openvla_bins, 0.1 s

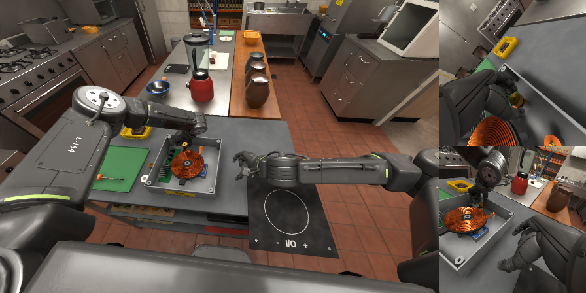R 59 80 535, -43 57 69, -6 -79 61, 40, tips 12 3 105, 13 75 105, 5 36 62, -8 34 56, -17 33 50. L -172 -13 723, 0 62 78, 95 24 -20, 36, tips 13 -15 104, 20 -64 105, 5 -63 105, -8 -34 56, -18 -33 50. Base. Head 6 52. Camera 623, 0 -62 -78

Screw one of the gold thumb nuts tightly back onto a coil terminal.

128 128 128 128 128 128 126 128 128 128 128 128 128 128 128 128 128 128 128 128 128 128 128 128 128 128 128 128 115 128 128 128 128 128 128 128 128 128 128 128 128 128 128 128 128 128 128 128 128
